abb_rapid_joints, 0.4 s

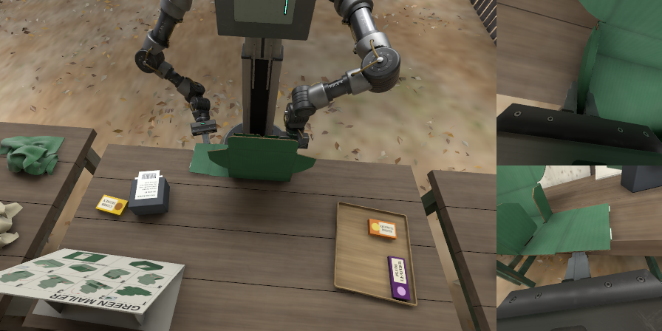R joints 13 41 -86 100 53 -20 -144, 443 -204 787, 89 28 -35, 30 -96 -2, 0. L joints 79 19 -118 103 -58 -39 -9, 508 151 834, 38 1 -92, 1 -100 -1, 9. Torso joints 814. Base. Camera 1091 24 1690, -54 -4 -84, -9 100 1
T_ROB_R: MoveAbsJ [13.2,40.9,-86.1,100.5,52.8,-19.6,-143.6], vmax, fine, tool0;
T_ROB_R: g_MoveTo 0.0;
T_ROB_L: MoveAbsJ [79.1,19.1,-118.0,103.3,-58.2,-39.3,-8.7], vmax, fine, tool0;
T_ROB_L: g_MoveTo 8.6;
Set_torso [814.2];
Set_base [0.0,0.0,0.0];

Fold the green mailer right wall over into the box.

T_ROB_R: MoveAbsJ [20.9,50.0,-85.9,114.7,40.2,-33.0,-131.1], vmax, fine, tool0;
T_ROB_R: g_MoveTo 10.0;
T_ROB_L: MoveAbsJ [78.1,18.6,-118.6,102.1,-57.4,-40.3,-9.4], vmax, fine, tool0;
T_ROB_L: g_MoveTo 0.3;
